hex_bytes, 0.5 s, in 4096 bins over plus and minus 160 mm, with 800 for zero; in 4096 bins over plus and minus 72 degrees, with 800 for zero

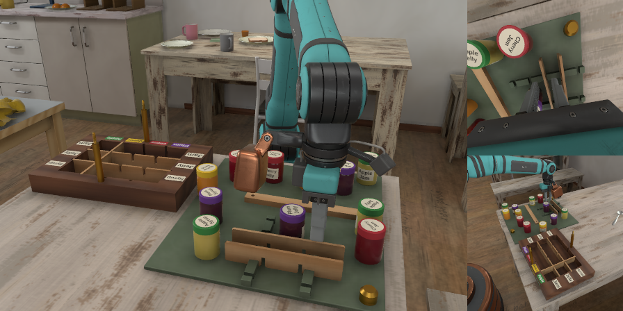R 133 394 578, 0 100 0, -29 0 -96, 26. Camera 467, 0 42 91, 100 1 0

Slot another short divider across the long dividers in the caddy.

8047FA8B5800800800C41
